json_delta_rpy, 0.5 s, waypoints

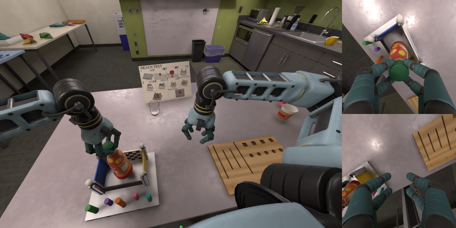R 330 -242 1042, 0 0 -100, -71 -70 0, 30, tips 19 -23 131, 19 23 131, -19 23 131, -19 -23 131. L 427 66 1034, 0 0 -100, 70 -72 0, 16, tips 19 16 130, 19 -16 130, -19 -13 130, -19 12 130. Base. Camera 128 -36 1424, 64 -31 -71, -43 -90 0

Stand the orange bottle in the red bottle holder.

{"right": {"position": {"x": -0.4, "y": -0.1, "z": 0.2}, "rotation": {"roll": -0.1, "pitch": 0.0, "yaw": 0.0}, "grip": 0.28, "thumb": {"thumb_x": 0.0, "thumb_y": -0.4, "thumb_z": 0.0}, "index": {"index_x": 0.0, "index_y": 0.0, "index_z": -0.1}, "middle": {"middle_x": 0.0, "middle_y": -0.5, "middle_z": 0.1}, "ring": {"ring_x": 0.0, "ring_y": 0.3, "ring_z": 0.1}}, "left": {"position": {"x": -0.9, "y": 0.8, "z": 1.4}, "rotation": {"roll": 0.0, "pitch": -0.1, "yaw": 0.0}, "grip": 0.18, "thumb": {"thumb_x": 0.3, "thumb_y": 3.2, "thumb_z": 0.0}, "index": {"index_x": 0.0, "index_y": -2.4, "index_z": 0.1}, "middle": {"middle_x": 0.0, "middle_y": -2.3, "middle_z": 0.1}, "ring": {"ring_x": 0.0, "ring_y": 3.3, "ring_z": 0.1}}, "base": {"forward": 0.0, "left": -0.2, "turn_left": 0.0}}
